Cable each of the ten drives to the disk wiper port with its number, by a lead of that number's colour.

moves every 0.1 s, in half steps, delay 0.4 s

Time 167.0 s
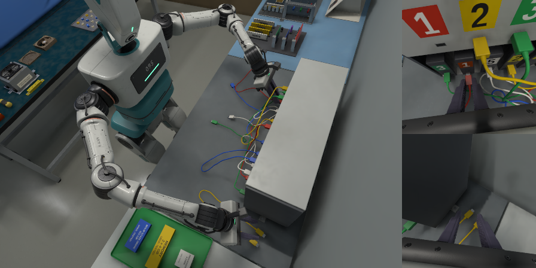C559 R518734283557582498496500400042e411660307 L561734426546586477455500410016e506674512

R502516500 L517500490498500498500
R501510506 L524500487497500496500
R500506514 L528500483495500491500
R503504510 L534498482493500489500
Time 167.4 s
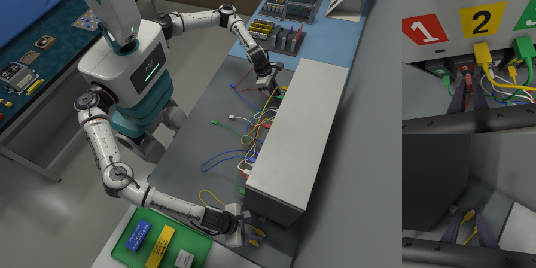C559 R521743282557582498496500400037e416666309 L562734425544587477454500411016e506674510

R503506504500500500463 L539498481493500489500
R504508502 L537498480
L532498484
L524498489495500491500
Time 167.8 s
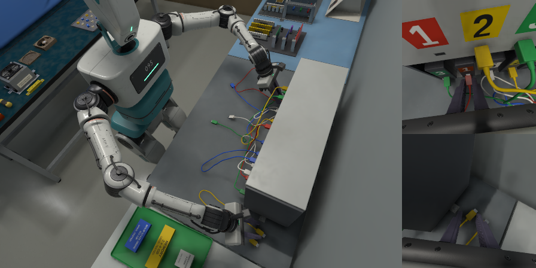C559 R521744285558582498496500400037e415666309 L563734424544587478454501411017e506675509

L513496494497500494500
L506496497497500496500
L500498498498500498500
R504506499 L500496500
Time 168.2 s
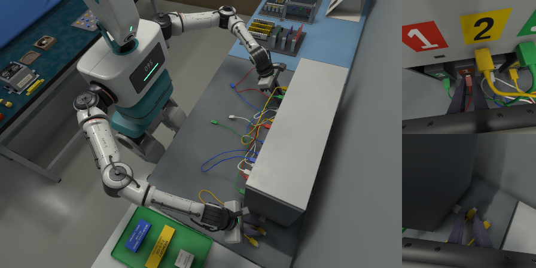C559 R521744285558582497496500400003e415666309 L564734424544587478454500411016e507675508

R504504500
hold
hold
L504496499505498509500
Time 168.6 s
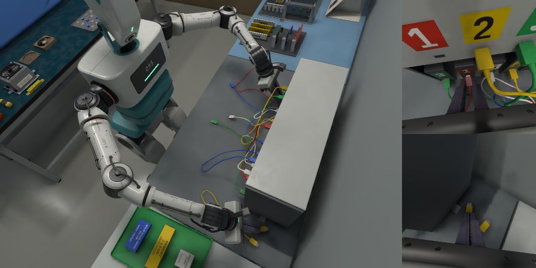C559 R521744285557582498496500400002e414665308 L564734424544587477454500411016e507675509

L509496495510498517500
R500506500 L517498490
L526500487499500496500
L534500482495500489500
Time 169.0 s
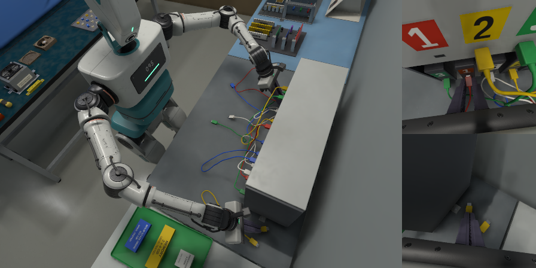C559 R521744285558582497496500400002e415665309 L564734424543587478454500411016e507674507

L537500480493500489500
L539500481
L536500482
L526500487495500491500
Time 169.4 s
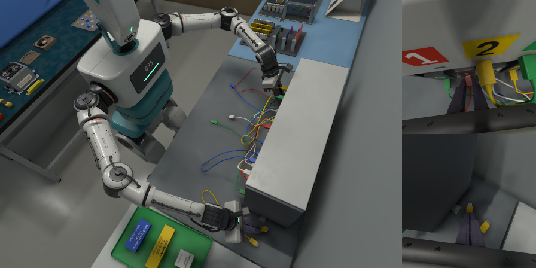C559 R521744285558581497496500400002e415666309 L565734423536592482454501411016e509673502

L513500494497500494500e499494508
R504506497 L502500498497500496500
L496500500498500498500
L496500500
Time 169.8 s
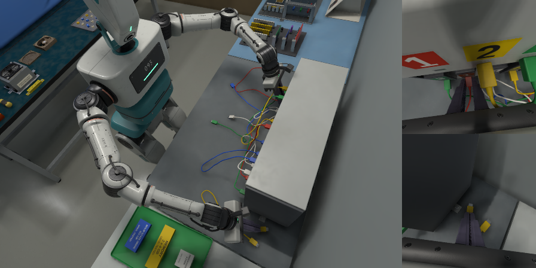C559 R521744285558582497496500400001e415666309 L565734423535592483454501411016e509674502

R504504499 L496500501
L496500501500500502500
R502504500
hold
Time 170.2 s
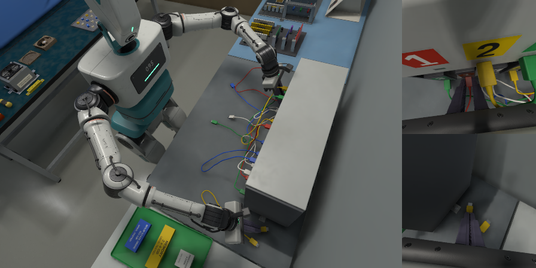C559 R521744285557582498496500400001e415666308 L565734423536592482454501411016e509673504

hold
R498500504
R487496506 L494500501
R468496512e468474484
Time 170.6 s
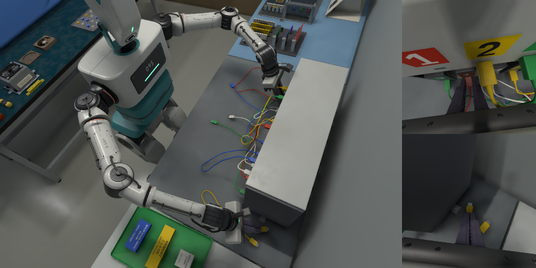C559 R521744285557582498496500400001e415666309 L565734423536592482454500411016e508673504

R449498520
R439498525
R438500527
R451502524
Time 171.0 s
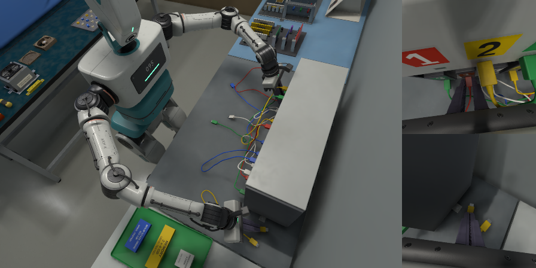C559 R518744286558582497496499400001e411663307 L565734423536592482454500411016e508673504

R466504518502500502528
R481504510
hold
hold
